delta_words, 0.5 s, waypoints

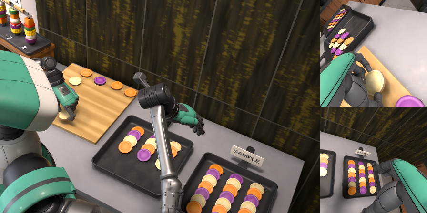R 139 882 830, 0 100 0, 85 0 53, 96, tips 15 -12 123, 21 106 124, 4 106 125, -13 107 122, -28 104 102. L -250 1236 1213, -1 100 0, -74 0 67, 30, tips 15 -15 111, 16 -77 111, 6 -43 65, -10 -41 58, -21 -40 53. Base. Camera 1278, 7 68 73, 99 -10 0

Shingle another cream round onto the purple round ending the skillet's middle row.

R right 0 L right 28 up 11 near 17 tipaway 0 close 14t500494498i501505499m500499498r499498498l500498498 B500500500
